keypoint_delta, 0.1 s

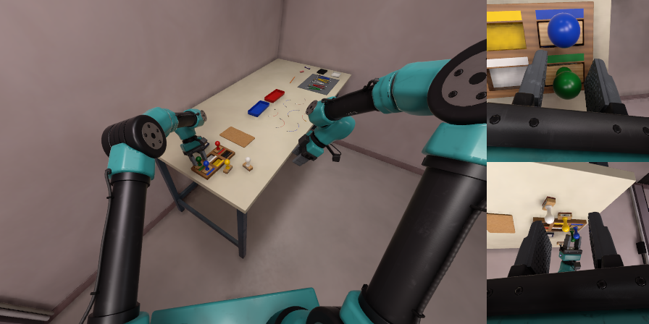R 215 522 534, -48 87 8, -15 0 -99, 43. L -209 644 635, 33 87 -38, -74 -1 -67, 43. Camera 703, 0 72 70, 100 0 0

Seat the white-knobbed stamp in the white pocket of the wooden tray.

L502462501497500499499500497
